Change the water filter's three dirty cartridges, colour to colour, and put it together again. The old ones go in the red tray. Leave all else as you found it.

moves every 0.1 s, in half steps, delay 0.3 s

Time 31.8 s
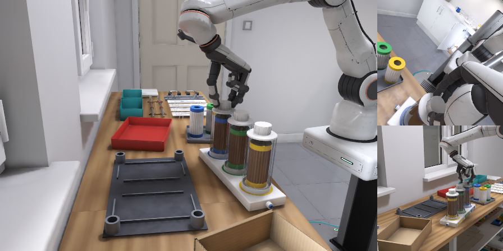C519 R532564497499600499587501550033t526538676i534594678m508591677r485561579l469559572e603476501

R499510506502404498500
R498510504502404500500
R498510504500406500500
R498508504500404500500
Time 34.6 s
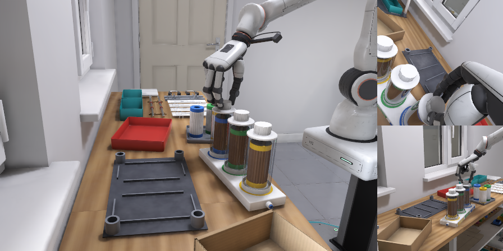C519 R531563498500600501424500435033t526538676i534593678m508591677r485561579l469559572e651462512

R506498497498412498500
R504496498498408496500
R504496500498408496500
R504496500500416496500
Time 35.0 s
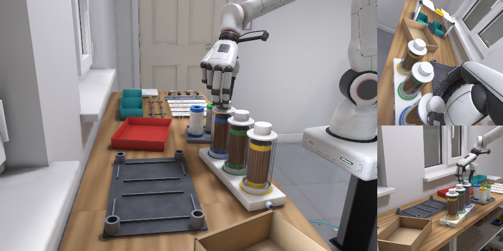C519 R531563498498600501470500405033t526538676i534593678m508591677r485561579l469559572e636463514

R504496500500430496500
R504496500500454496500
R504496502500482496500
R504496502
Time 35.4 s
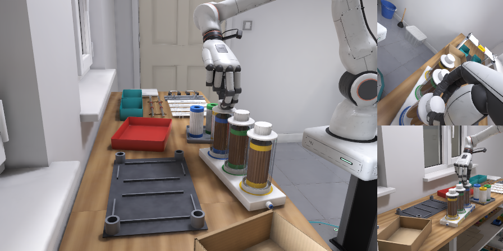C519 R531563497498600500535501406033t526538676i534593678m508591677r485561579l469559572e617469516

hold
Rt505546483i496474491
Rt502523494i498488497m500489496
R504498504t500499500i501500500m500500501
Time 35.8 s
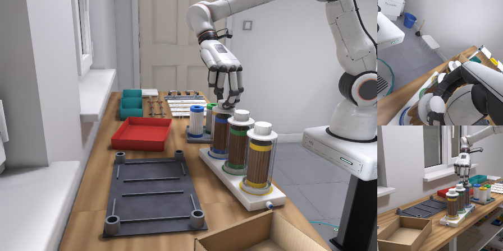C519 R531563497500600500549500413033t526538676i534593678m508591678r485561579l469559572e611471515

Ri500501500m500501500
R504500504500504500500t500499500i500502500m500501500
Rt501499500i500502500m500502499
R502500502500504500500t501498499i500503499m500502499
Rt498493499i500508499m501509499r500497504l500499502
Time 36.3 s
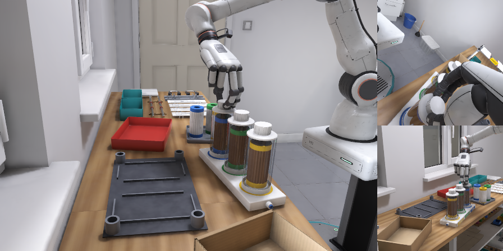C519 R532563497500600500548500412038t526535677i534595679m508594678r485561579l469559572e610472516

R502498502500504500500t497492500i499508500m501513500r500497509l501497508
R502498500500520500500t496495500m501509500r500497509l501498505
R502498500500546500500m500502500r500499504l502497505
R502498502500572500500t498500500r500500503l501498504
